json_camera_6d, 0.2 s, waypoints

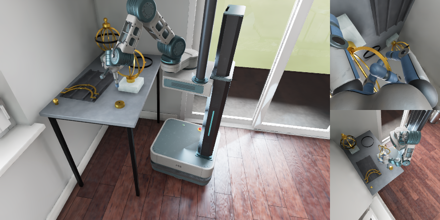R -304 -269 1177, -24 -12 96, -14 -98 -16, 84, tips 0 -126 136, 16 0 157, 0 -23 99, -15 0 157. Base. Camera 1457, 2 -78 -62
{"arm": {"position": [-0.304, -0.269, 1.177], "rotation": [-0.959, 0.176, -0.221, -0.143, -0.977, -0.156], "gripper": 0.084, "thumb": [0.000, -0.126, 0.136], "index": [0.016, 0.000, 0.157], "middle": [0.000, -0.023, 0.099], "ring": [-0.015, 0.000, 0.157]}, "base": [0.000, 0.000, 0.000]}

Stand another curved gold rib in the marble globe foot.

{"arm": {"position": [-0.305, -0.265, 1.181], "rotation": [-0.958, 0.186, -0.220, -0.156, -0.977, -0.146], "gripper": 0.084, "thumb": [0.000, -0.126, 0.136], "index": [0.003, 0.000, 0.150], "middle": [0.000, -0.023, 0.099], "ring": [-0.002, 0.000, 0.150]}, "base": [0.000, 0.000, 0.000]}
